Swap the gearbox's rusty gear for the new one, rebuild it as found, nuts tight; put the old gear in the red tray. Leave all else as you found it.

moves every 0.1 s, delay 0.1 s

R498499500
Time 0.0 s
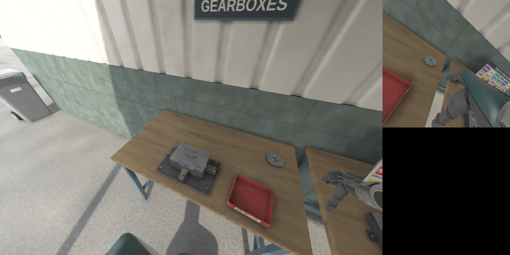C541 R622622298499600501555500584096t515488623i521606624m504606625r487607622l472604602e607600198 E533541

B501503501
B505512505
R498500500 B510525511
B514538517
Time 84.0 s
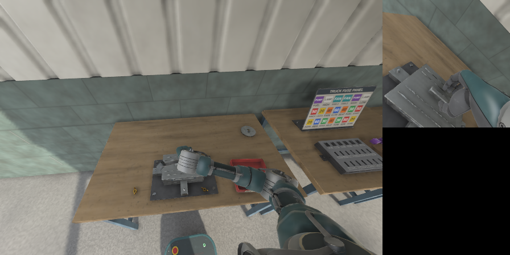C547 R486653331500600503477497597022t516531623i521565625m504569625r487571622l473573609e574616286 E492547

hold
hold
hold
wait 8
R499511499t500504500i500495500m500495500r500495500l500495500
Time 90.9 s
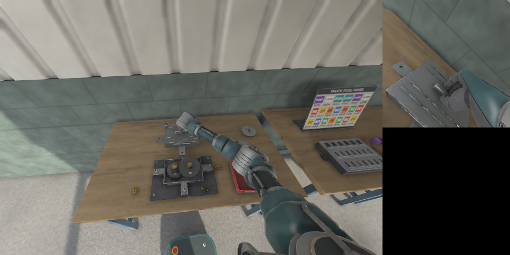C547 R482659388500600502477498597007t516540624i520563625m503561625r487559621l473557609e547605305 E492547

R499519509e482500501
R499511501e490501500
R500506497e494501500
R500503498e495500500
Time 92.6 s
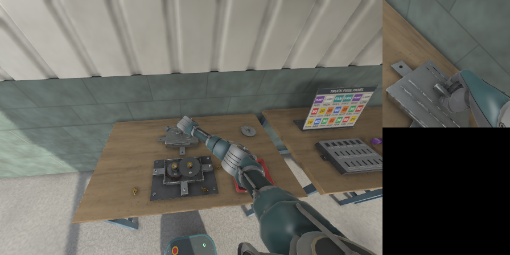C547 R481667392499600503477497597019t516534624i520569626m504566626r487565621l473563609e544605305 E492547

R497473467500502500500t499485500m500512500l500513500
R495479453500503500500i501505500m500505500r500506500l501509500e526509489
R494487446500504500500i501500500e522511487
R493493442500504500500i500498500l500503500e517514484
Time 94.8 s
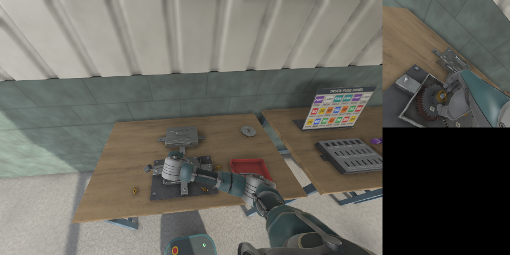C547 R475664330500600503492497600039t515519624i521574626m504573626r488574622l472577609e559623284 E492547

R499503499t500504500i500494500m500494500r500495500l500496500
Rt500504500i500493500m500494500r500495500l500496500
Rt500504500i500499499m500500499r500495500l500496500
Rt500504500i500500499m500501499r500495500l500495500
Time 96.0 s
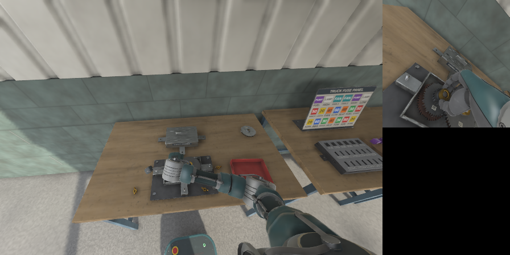C547 R475664330500600503492497600025t515530624i521570625m504569625r488565622l472566609e559623284 E492547

R492481499
R483483499t501519494
R468492498e470499509
R456501497e459500508
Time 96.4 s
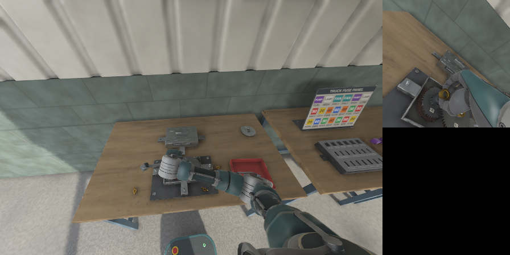C547 R470657330500600503492497600024t515530624i521570626m503569626r488564622l472565609e552623287 E492547

R451509497e455502504
R452514497e455502500
R453517497e456500497
R455521497e458497496
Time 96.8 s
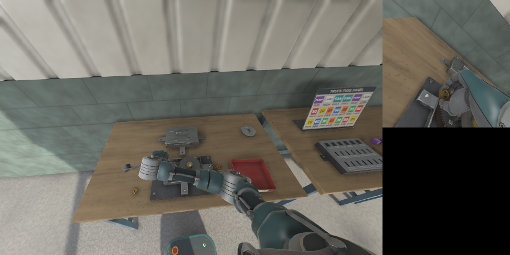C547 R450661329500600503492497600024t515530624i521570626m503569626r488564622l472565609e533623288 E492547

R458526497e462490503
R463530497e465484510
R473533498e472484510
R484533499e480491503
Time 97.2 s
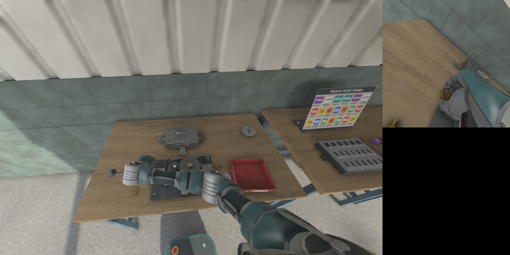C547 R433673328501600503492497600024t515530624i521570626m503569626r488564622l472565609e518618290 E492547

R494524499e489498497
R499515498e495501496
R501510499
R500507499
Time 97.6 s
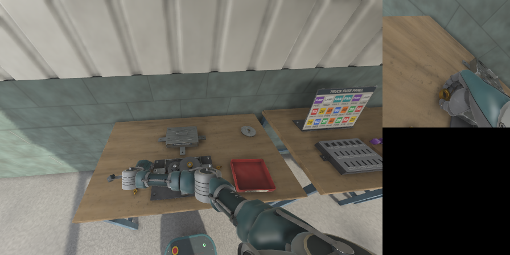C547 R431683328500600503492497600024t515530624i521570626m503569626r488564622l472565609e514618289 E492547

hold
R501504500
Ri499487496m501491497
hold
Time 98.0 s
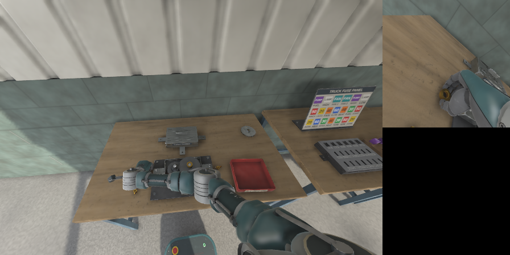C547 R430683329500600503491497600024t513530624i521569626m503569626r488564622l472565609e514618289 E492547

Rt503514496i500490498m501494498
R502505499t501505499i500497500m500498500
Rt500499500i500501500m500501500r500501500l500501500
Ri500501500m500501500r500502500l500502500
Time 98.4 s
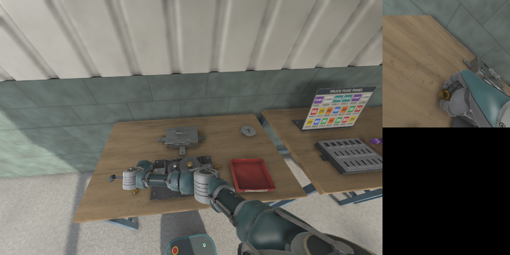C547 R430683329500600503491497600025t513530624i521570626m503570626r488564622l472565609e514618289 E492547

Rt500498500i500502500m500502500r500503500l500503500
Rt500497500i500502500m500502500r500503500l500503500
Rt500491501i500505500m500505500r500507500l500507500
R501500499t501484500i500509499m500511499r500512500l500513500
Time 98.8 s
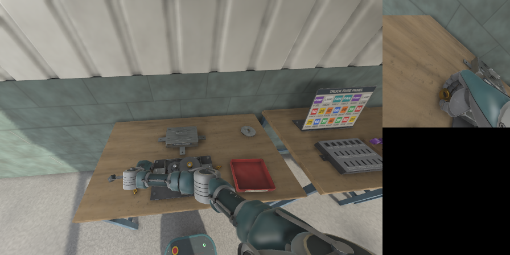C547 R430683329500600503491497600029t513529623i521574626m503573626r488568622l472570610e514618289 E492547

R503493499t502481501i500506500m501511499r500511500
R512479499t502482500i500502499m501505499
R524467500t501496500i500499500m500498500e530494519
R537468501t500503500m500496500e541493521
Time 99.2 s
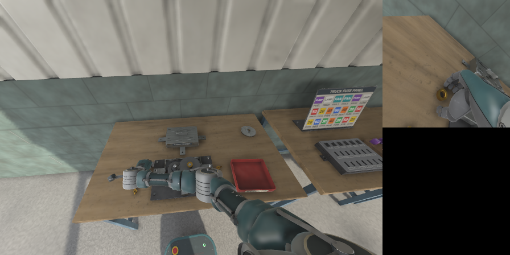C547 R434677328500600503492497600056t515510624i521579625m504582625r488579622l472581609e522617293 E492547

R545473502e547494516
R549478502t500504500e550496511
R550481502e551495508
R551484503e551493504
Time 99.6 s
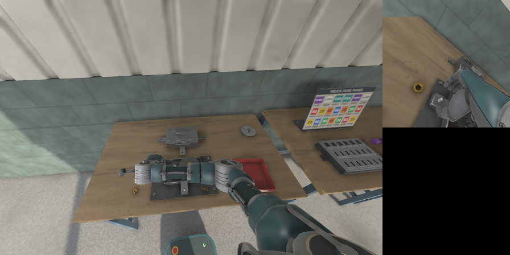C547 R453666329500600503492496600049t515515624i521579625m504579625r488579622l472581609e542615298 E492547

R551486503e550491501
R551488502e550490498
R551490502e550488495
R551492502e550486492
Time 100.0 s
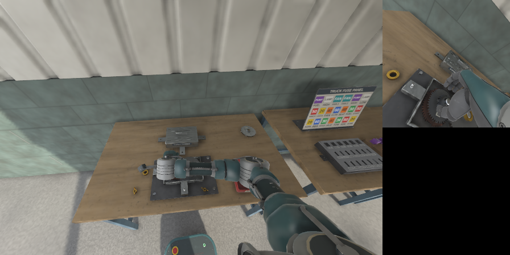C547 R475661331500600504491496600048t516515624i521579625m504578625r488579622l472581609e564610297 E492547

R549495502e547485489
R540499501e538487489
R528503500e526491491
R514503500e513495495
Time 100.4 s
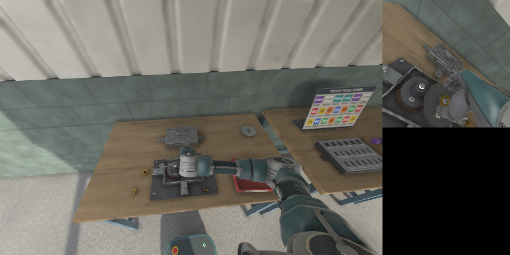C547 R495659332500600503492497600048t516515624i521579625m504578625r488579622l472581609e580605293 E492547

hold
hold
hold
hold
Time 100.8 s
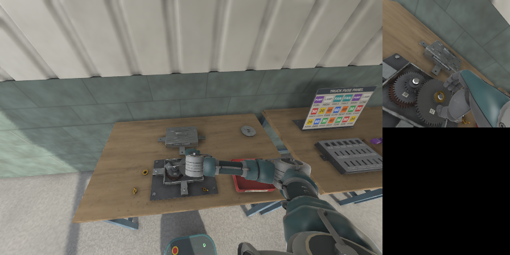C547 R496660332500600503492497600048t516515624i521579625m504578625r488579622l472581609e581605292 E492547

hold
hold
R498509498t499505500i500495500m500495500r500495500l500496500
R498516498
R498515498i500495500r500495500l500496500
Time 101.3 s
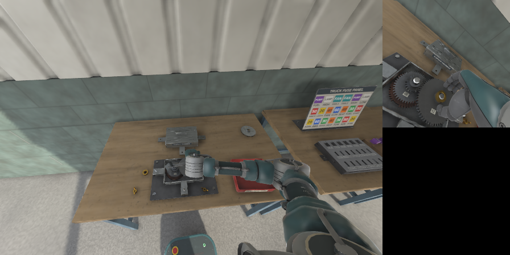C547 R496663332500600503492497600041t515519624i521575625m504575625r488575622l472578609e581606291 E492547

R499508498t500503500i500495500m500496500r500495500l500496500
Rt500503500i500495500m500496500r500495500l500496500
R499500499t500503500i500495500m500496500r500495500l500496500
Rt500503500i499500500m500496500r500495500l500495500
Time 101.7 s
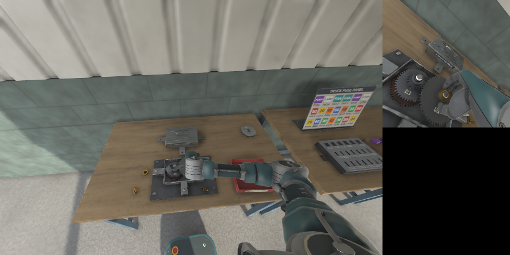C547 R496666332500600503492497600033t515522624i521570626m504570625r488569622l472573609e580607291 E492547

Rt500503500m500495500r500495500l500495500
Rt500504500i500501500m500501500r500495500l500495500
Rm500501500r500495500l500495500
Rt500504500r500495500l500494500
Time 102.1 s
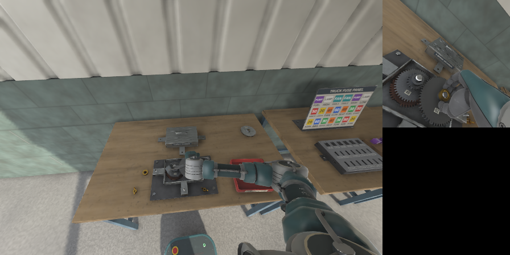C547 R496666332500600503492497600030t515526624i521571626m504570625r488563622l472567610e580607291 E492547

Rt500504500r500495500l500494500
R499497499r500495500l500494500
R499493499i500497499m500498499r500504500l500504500
R499487500t501510497i500492498m500496498r500506500
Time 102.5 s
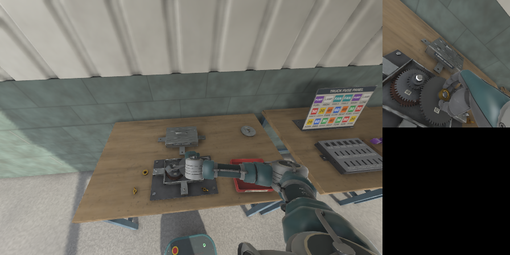C547 R496664332500600503492497600028t515528624i521571626m504570625r488559622l472561610e580607291 E492547

R500483500t502518494i499489497m500494498
R503482504t502520494i499489498m500494499
R507485511i499488498l500499500
R514495524m501493498r500499500e510486504
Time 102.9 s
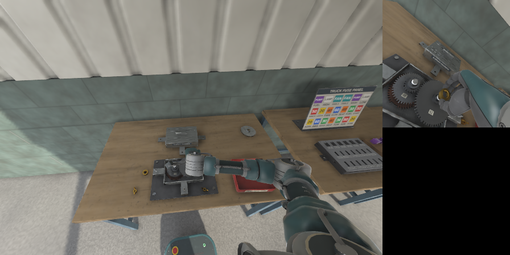C547 R498657336500600503491497600025t515530624i521571626m503570625r488564622l472566610e582604292 E492547

R520505534i500487497e511486503
R523512538e510489500
R523515537e507493500
R523518536e504496500
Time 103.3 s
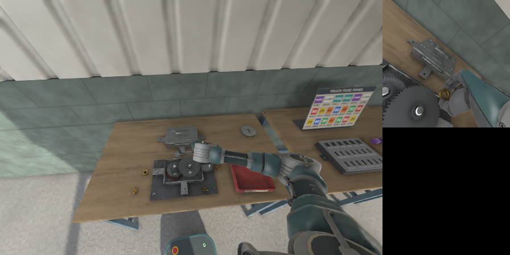C547 R507662350500600503492497600025t515530624i522570626m504569625r488563622l472566610e586599293 E492547

R522520535e501498501
R521522534e497500502
R519525531e493503503
R515528524e491506502
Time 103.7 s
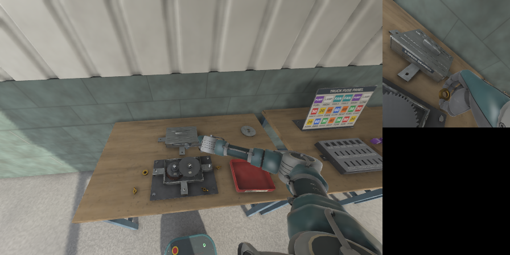C547 R516672365500600503492497600025t515530624i522570626m504569625r488563622l472566610e584599294 E492547

R510528515e490508502
R504522507
R501514501
R499509498
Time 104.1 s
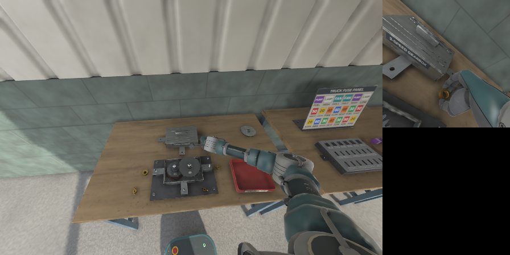C547 R519682370500600503492497600025t515530624i522570626m504569625r488563622l472566610e581602294 E492547

R499507498
hold
hold
hold
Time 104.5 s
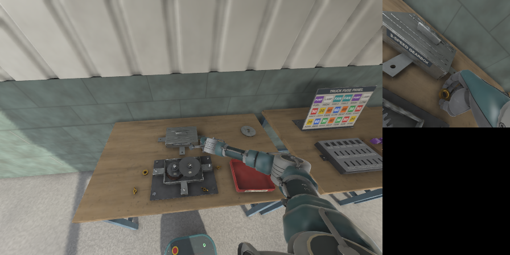C547 R519683370500600503492497600025t515530624i522570626m504569625r488563622l472566610e580603294 E492547

R500502499t501509498i499494499m500496499
R500503499t500501500i500500501m500500501
Rt500499500i500501500m500501500r500501500l500501500
Rt500499500i500501500m500502500r500502500l500502500
Rt500498500i500501499m500502499r500503500l500503500
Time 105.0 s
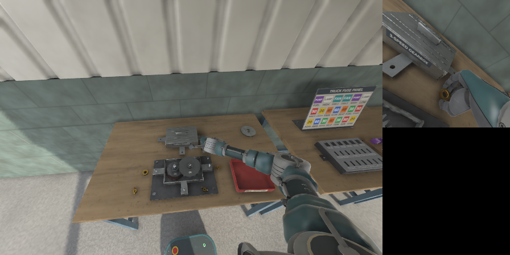C547 R519683371500600503492497600028t515529624i522572626m504571626r488564622l472566610e580603294 E492547

R499502498t500497500i500502499m500503499r500504500l500504500
R499495498t500487500i500508499m500508499r500512500l500512500
R499488498t500483500m500507500r500512500l500513500
R499485499t500487500i499504500m500504500
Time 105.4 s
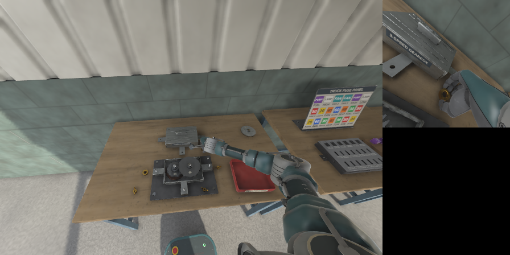C547 R519682370500600503492497600040t515522624i522577625m504577625r488573622l472575610e581602294 E492547

R500488498t500496500
Ri500499500m500499500
Ri500499500
R499499499t500501500
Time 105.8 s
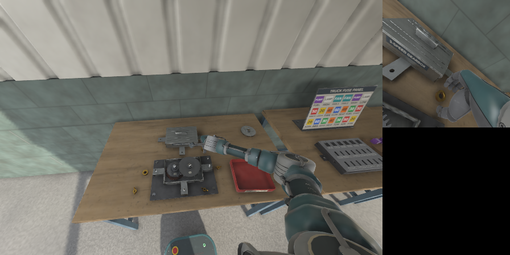C547 R519678370500600503492497600049t515514624i521579625m504578625r488578622l472581610e582601294 E492547

Rl500499500
hold
Rt500498501i500504501m500496499r500499499
Rt500489502i498513502m500483489r500486494l501493499
Rt500480501i496520500m501470471r501467476l504475492
Rt500477498i495521497m502471456r502465458l507460472
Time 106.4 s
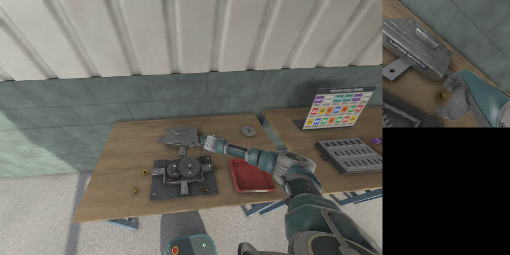C547 R519678370500600503492497600054t515508626i520588627m504566618r487569618l473576609e582601294 E492547

Rt500484497i496514497m502484463r503478456l505467458
Rm501495483l502486461
Rm500499494l500498478
Rm500500497
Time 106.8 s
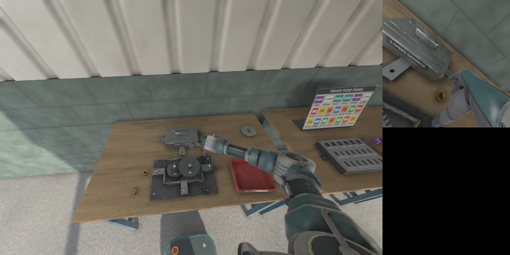C547 R519678370500600503492497600071t515488623i515606624m506543578r490540571l478538565e582601294 E492547

R498498497t500507502i500498501r500501496l501500497
R494491491t500513502i500492502
R490483483500500501500t500515500i500489502
R483479471500500502500t500511497i500488501
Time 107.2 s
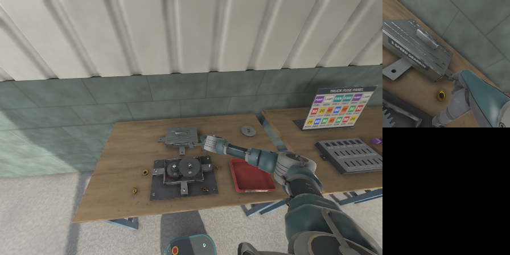C547 R517676368500600503492497600060t515497625i515600625m506544575r490540567l479539560e584600293 E492547

R477480461499500503500t500508492i500489494e508498495
R473484456499500503500t501510485i500491490e504501495
R472487455499500503500t501510485i500490484e501505495
R472491454499500502500t500505491i501491487
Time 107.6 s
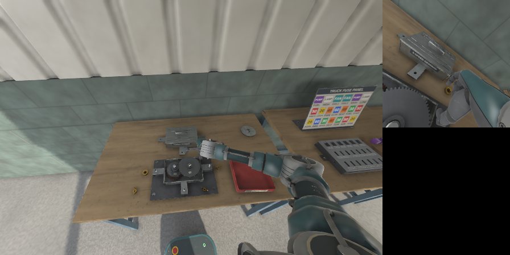C547 R508668351495600503492497600037t516512614i515584618m506544575r490540566l479539560e586602291 E492547

R474494456499500502500t500504495i500496492
R478500464499500502500t499500500i499500500
R484505474499500502500t500507499i500495499m500500498r500500498l500500499
R491504486t500501499i500498499m500500499r499500500l500501500
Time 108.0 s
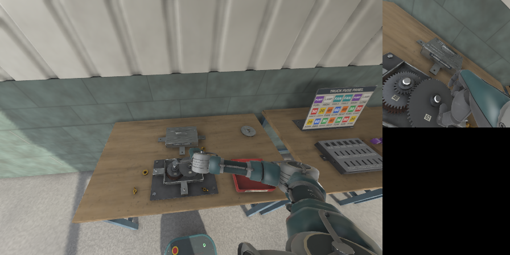C547 R498667335492600501492498600030t516516607i516579609m506544575r490540566l479539559e584607288 E492547

Rt501507498i501494498m500500499r500500499l500500499
Rt500498500i500501500m500500501r500500501l500500501
Rt500498500
R500500499
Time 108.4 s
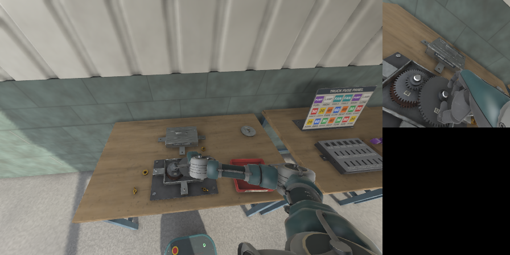C547 R497667333491600501492498600024t516520606i516574608m506543574r490540566l479539559e584607288 E492547

hold
Ri500501500
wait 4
R499500499
hold
hold
R498508498t500502500i500497500
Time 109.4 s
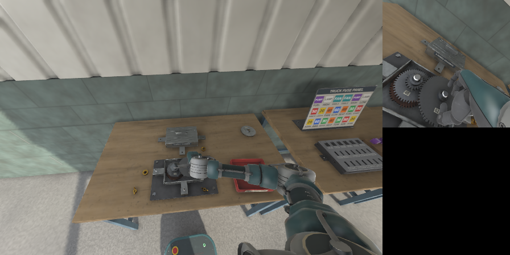C547 R497667333491600501492498600027t516518606i516576608m506544574r490540566l479539560e584607288 E492547

R498515498t500505500i500495500
R498513498i501495500
R499506499i501495500
Rt501502500i501495500
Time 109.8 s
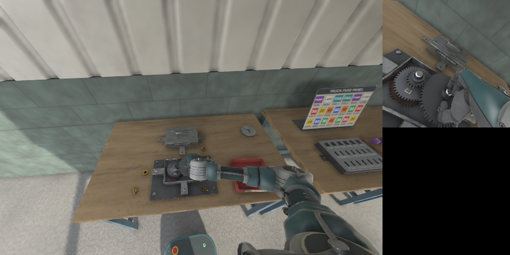C547 R496672333491600501492498600020t516522606i517570608m506543574r490540566l479539560e583609287 E492547

R499502498i501495500
Ri500496499
Rt501510497i502488494m500500498r500500497l500500498
Rt502519493i504480489m500500497l501500497
Rt502520492i504479488m500500497r500500497
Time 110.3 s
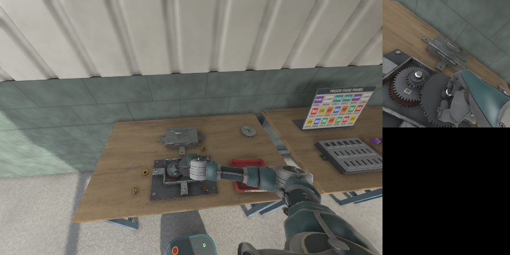C547 R496672333491600501492498600015t517526605i518567607m506543573r490540565l479539559e583609286 E492547

R498501497t502521492i503477487m500500497r500500497l501501497
Rt503522491i501476486m500500497r500500497
Rm500500497r500500497l500500498
Rt505522490m500500497r500500497l500500498
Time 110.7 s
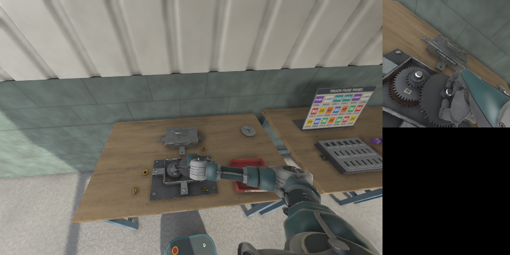C547 R496672333491600501492498600014t515527606i518567608m506544569r490540561l479540555e583609287 E492547

hold
Rm500500497r500501497l500501498
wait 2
Rm500501498r499501498l500501498
hold
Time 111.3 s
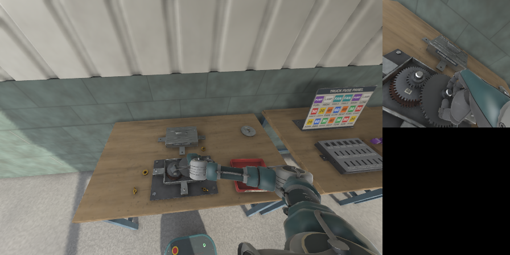C547 R496672333491600501492498600014t515527606i517567608m506544564r490542557l478541551e583609287 E492547

R499500498e501497502
R499498498
R499495498
R499492497
R498484497
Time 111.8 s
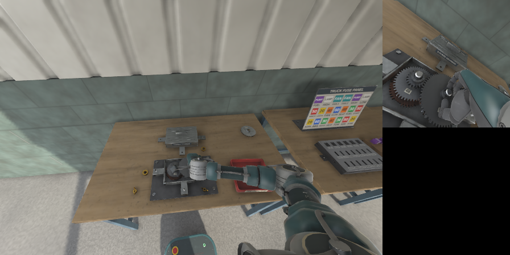C547 R497672332492600500492499600014t517527607i517567609m506545563r490542556l478541551e583608287 E492547

R498475498
R497470498
R498471499
R504474503i506475483r500501500
